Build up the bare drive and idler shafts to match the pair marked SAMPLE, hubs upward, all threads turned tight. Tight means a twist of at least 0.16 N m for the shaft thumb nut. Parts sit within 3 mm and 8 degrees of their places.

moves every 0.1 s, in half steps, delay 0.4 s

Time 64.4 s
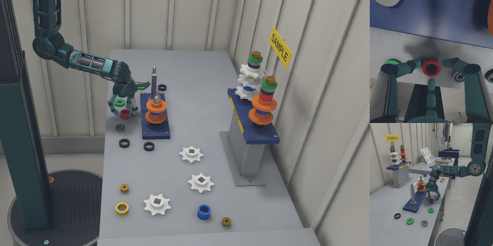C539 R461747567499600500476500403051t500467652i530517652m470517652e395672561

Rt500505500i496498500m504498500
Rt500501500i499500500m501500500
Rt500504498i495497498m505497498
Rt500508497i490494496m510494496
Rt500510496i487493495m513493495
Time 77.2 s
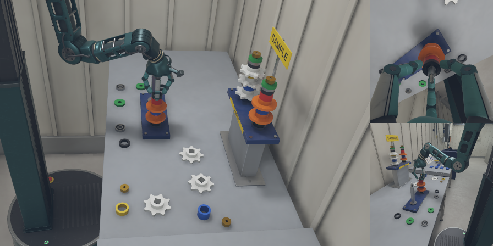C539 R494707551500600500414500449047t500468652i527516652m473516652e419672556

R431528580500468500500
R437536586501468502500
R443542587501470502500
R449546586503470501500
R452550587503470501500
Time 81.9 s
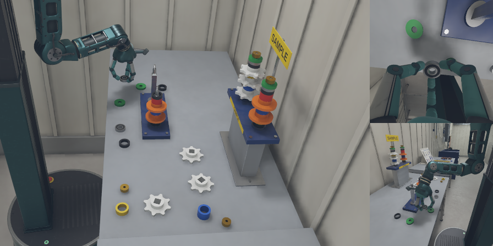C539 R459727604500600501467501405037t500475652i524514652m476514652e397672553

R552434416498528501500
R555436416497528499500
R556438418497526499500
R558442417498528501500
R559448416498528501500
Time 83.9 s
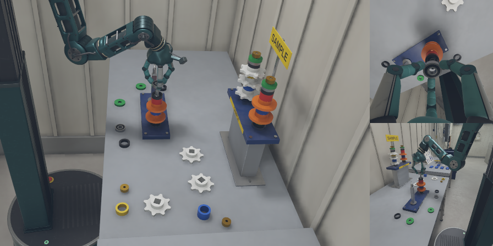C539 R495699551500600500419500441038t500475652i524514652m476514652e423671555

R500522500
R501520502
R501518502
hold
Rt500504499i492496497m508497498
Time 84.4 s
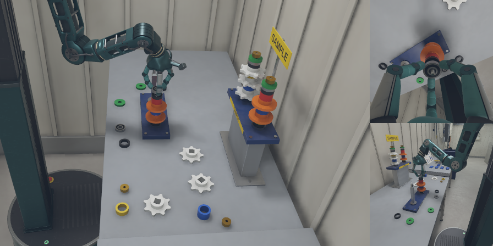C539 R494705551500600500419500441038t500475652i524514652m476514652e421672556

hold
hold
R501502502t500502499i496498499m504498499
Rt500500499i500500501m500500499
Rt500499500i501501500m499500500
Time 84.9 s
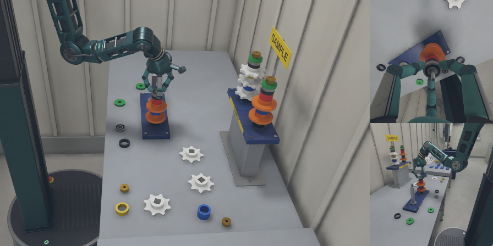C539 R494707551500600500419500441038t500475652i524514652m475514652e420672556

Rt500498500i501501500m499501500
R500498500t500497500i502501499m498501500
R500494500t500497500i502501500m498501500
R498476501t500490500i507504500m493504500
R493458504500498500500t500485500i511507500m488507500
R476446519500492500500t500485500i511506500
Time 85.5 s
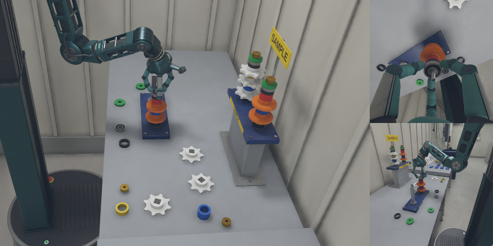C539 R495707551500600500419500441042t500473652i526515652m474515652e420672556

R456448540500486500500
R440468563500480500500
R435492583501474502500
R438512592499472503500
R445524595501472502500
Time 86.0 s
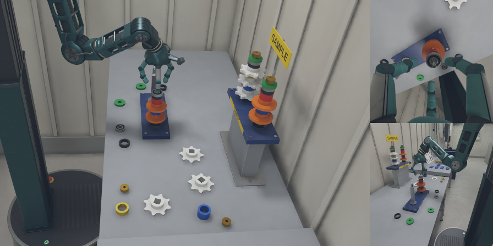C539 R490697555501600500423501437071t500456652i538522652m462522652e420672556

R454538595501474502500
R465548593502474499500
R473556592502474499500
R479562594503474501500
R485566593503476501500
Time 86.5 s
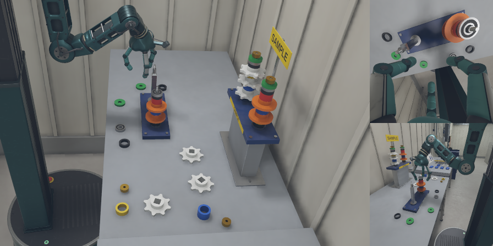C539 R475700579500600499440500420073t500455652i539522652m461522652e406673559

R491570591502476499500
R499572589502474499500
R509574585503474501500
R516576581503474501500
R517574576502476499500
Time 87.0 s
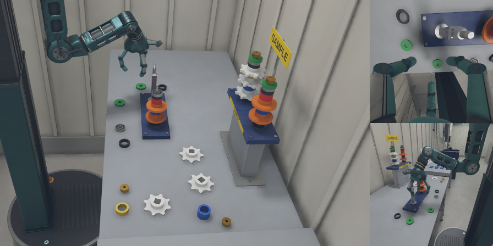C539 R469716603500600499460499408073t500455652i539522652m461522652e405673558

R516558558502480499500
R512540540503486501500
R507520519
R503506505
hold
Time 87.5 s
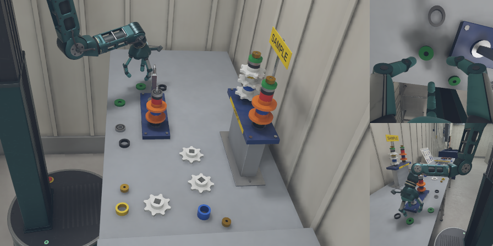C539 R472736624499600499483499401073t500455652i539522652m461522652e416672567

R502500499502500499500
hold
hold
R502514499t500502500i498499500m502499500
R501530497t500504500i496498500m504498500
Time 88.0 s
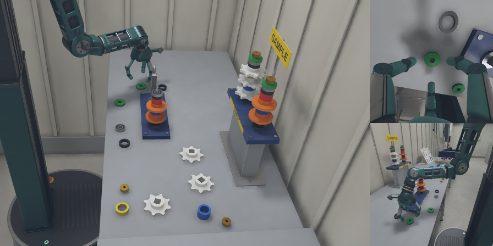C539 R473737626500600500484500401073t500455652i539522652m461522652e418672568

R501544497
R501552497499500498500t500504500i496498500m504498500
R501546497t500504500i496498500m504498500
R499530498t500504500i496498500m504498500
R500514500t500504500i496498500m504498500
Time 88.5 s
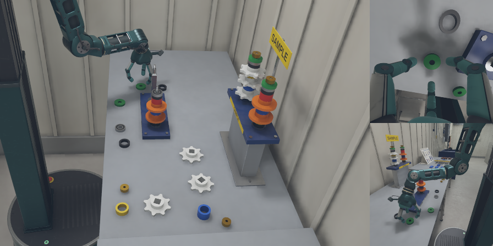C539 R473743625499600500484500401067t500458652i536521652m464521652e419671569

Rt500504500i496498500m504498500
Rt500504500i496498500m504498500
Rt500504500i496498500m504498500
Rt500504500i496498500m504498500
Rt500504500i496498500m504498500
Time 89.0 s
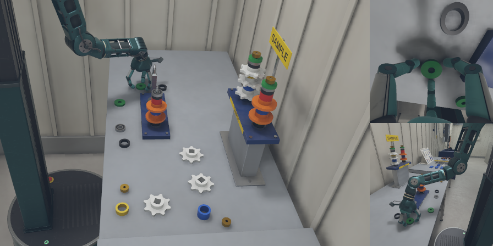C539 R473750625500600500484500401056t500464652i531518652m468518652e421671570

Rt500504500i496498500m504498500
Rt500504500i496498500m504498500
Rt500501500i496498500
Rt500501499i497498499m503498499
R499500498t500505498i492496497m508496497
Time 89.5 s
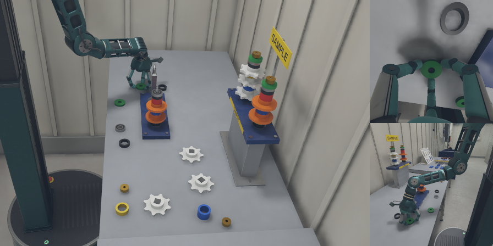C539 R473750625500600500484500401045t500470652i527515652m472516652e421671570

R499488498t500508497i490494496m510494496
R499470498t500507498i491495497m509495497
R497444488500504500500i492495497m508495497
R493424472500510500500t500505499m507496498
R491414454500516500500i493496498
R489414442498520501500
R490420432498524501500
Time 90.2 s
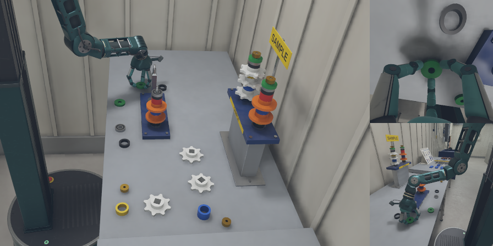C539 R473746625500600500484500401042t500471652i525515652m474515652e418672568

R494424427498524501500
R501428423498524501500m506496498
R509430420498524501500
R512434418498524501500i494496497
R516438416498524501500
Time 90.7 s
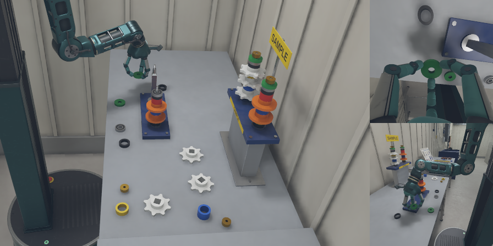C539 R471724611501600500468500405042t500471652i525515652m474515652e407673560

R519440414498524501500
R526444415498524501500
R537450413498524501500
R546456412498524501500
R553462413498526501500
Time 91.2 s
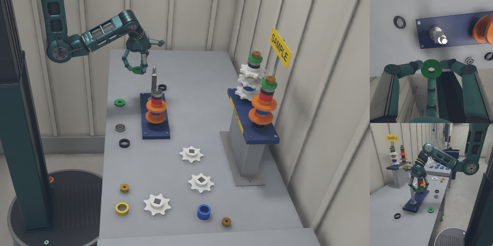C539 R473706590500600500448501414042t500471652i525515652m474515652e405673559

R558470414498526501500
R557486415498526501500
R553500420497524499500
R537512441497518499500
R522516463499512498500
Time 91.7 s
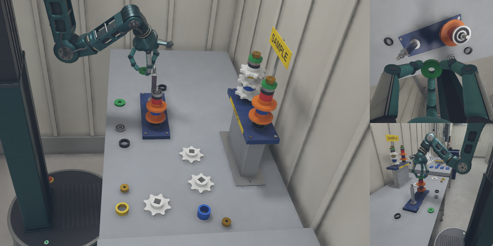C539 R484694567500600501430501428042t500471652i525515652m474515652e418672558

R510512482
hold
hold
hold
R502508499498500501500
